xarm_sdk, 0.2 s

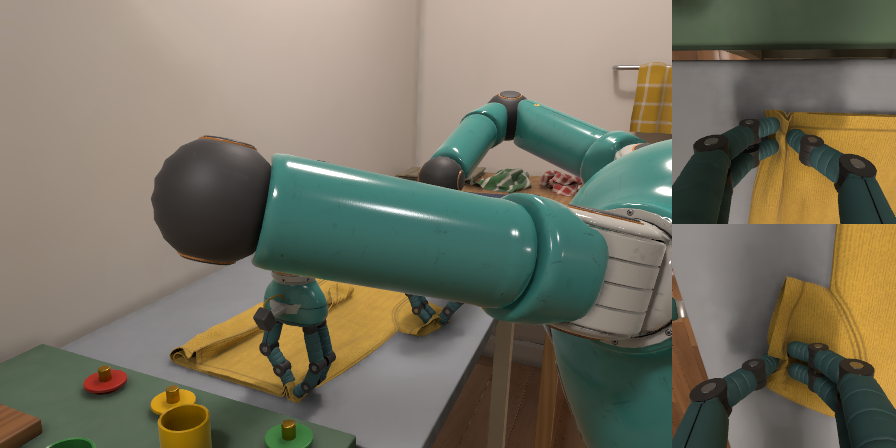R 379 -106 17, 0 0 -100, 100 7 0, 8, tips 0 -13 145, 12 11 146, -12 11 146. L 449 199 17, 0 2 -100, 100 6 0, 6, tips 0 11 145, 12 -12 146, -12 -12 146. Base. Camera 18 758 425, 53 -81 -26, -84 -55 -1
right.set_servo_cartesian([379.4, -105.7, 17.3, -179.8, -0.3, 94.3])
right.set_gripper_position(51)
right.move_thumb(0.0, -13.3, 145.3)
right.move_index(11.5, 11.4, 145.9)
right.move_middle(-11.5, 11.3, 145.8)
left.set_servo_cartesian([449.3, 198.6, 17.4, 179.7, -0.9, 93.2])
left.set_gripper_position(40)
left.move_thumb(0.0, 11.0, 144.6)
left.move_index(11.5, -11.9, 146.3)
left.move_middle(-11.5, -12.1, 146.2)
base.move(0.0, 0.0, 0.0)

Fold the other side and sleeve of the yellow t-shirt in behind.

right.set_servo_cartesian([382.3, -105.3, 14.3, -179.7, -0.2, 94.3])
right.set_gripper_position(9)
right.move_thumb(0.0, -9.3, 145.2)
right.move_index(11.5, 8.8, 147.0)
right.move_middle(-11.5, 8.3, 146.8)
left.set_servo_cartesian([451.7, 199.0, 15.4, 179.8, -1.0, 93.2])
left.set_gripper_position(1)
left.move_thumb(0.0, 8.0, 145.6)
left.move_index(11.5, -7.9, 146.3)
left.move_middle(-11.5, -8.1, 146.2)
base.move(-0.1, -0.1, 0.0)
